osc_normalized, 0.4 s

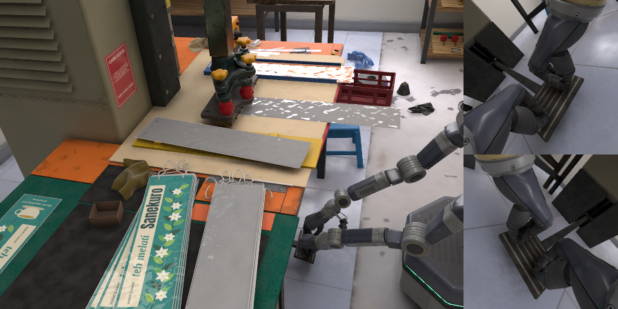R 621 -36 74, 9 5 -99, 88 47 10, 0, tips 13 41 124, 20 47 124, 4 46 123, -12 49 120, -27 53 109. L 621 48 74, 9 -4 -99, -88 46 -10, 0, tips 14 -40 124, 21 -47 124, 4 -46 123, -12 -49 121, -28 -53 109. Base. Camera 422 1336 1580, 29 -75 -59, -95 -30 -9

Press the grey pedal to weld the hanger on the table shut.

[-0.002, 0.004, 0.287, 0.000, 0.000, 0.000, 1.00, 0.000, 0.000, 0.000, 0.000, 0.000, 0.000, 0.000, 0.000, 0.000, 0.000, 0.000, 0.000, 0.000, 0.000, 0.000, 0.003, -0.003, 0.284, 0.000, 0.000, 0.000, 1.00, 0.000, 0.000, 0.000, 0.000, 0.000, 0.000, 0.000, 0.000, 0.000, 0.000, 0.000, 0.000, 0.000, 0.000, 0.000, 0.000, 0.000, 0.000]
